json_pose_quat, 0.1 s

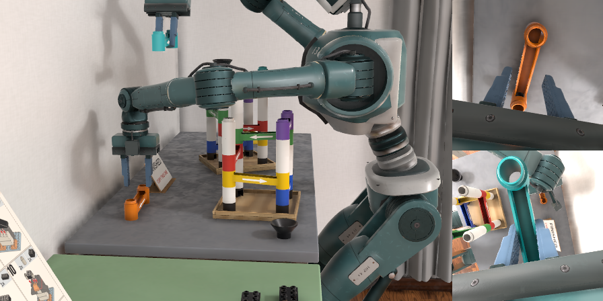R 505 59 416, 2 31 -95, 100 -4 1, 23. L 568 152 74, 0 0 -100, -100 -2 0, 45. Base. Camera 162 1615 486, 12 -97 -22, -99 -12 -1
{"right": {"position": [0.505, 0.059, 0.416], "rotation": [0.105, -0.712, -0.685, -0.114], "gripper": 0.023}, "left": {"position": [0.568, 0.152, 0.074], "rotation": [0.001, 0.713, -0.701, 0.000], "gripper": 0.045}, "base": [0.000, 0.000, 0.000]}

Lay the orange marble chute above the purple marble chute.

{"right": {"gripper": 0.000}, "left": {"position": [0.568, 0.152, 0.072]}}
